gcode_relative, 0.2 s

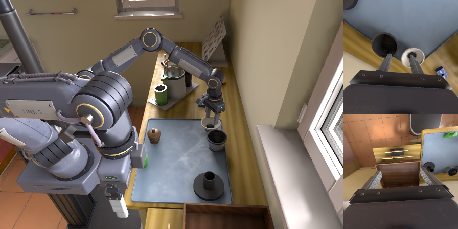R 390 -420 478, 0 0 -100, 0 100 0, 110. L 622 167 147, 0 0 -100, -57 82 0, 51. Base. Camera 519 -694 909, -8 76 -65, 100 7 -5

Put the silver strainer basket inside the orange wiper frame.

T1 G91 G1 X0.0 Y-0.3 Z-0.1
T2 G91 G1 X15.7 Y-30.2 Z-20.4
